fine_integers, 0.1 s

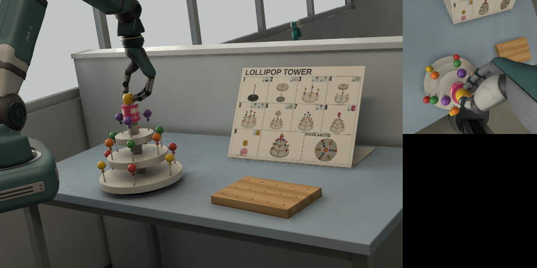R 438 369 281, -51 32 -80, 68 -42 -60, 18, tips 15 32 124, 22 64 125, 4 67 126. Base. Camera 30 -1349 598, 32 91 -26, 92 -36 -13
43810,36920,28083,-22271,-12318,4036,1839,1501,3175,12372,2150,6371,12479,425,6659,12566,0,0,0

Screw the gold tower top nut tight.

43430,36602,27959,-24234,-6466,2150,369,1530,3424,12318,2127,6267,12400,387,6187,12450,-19,6,5
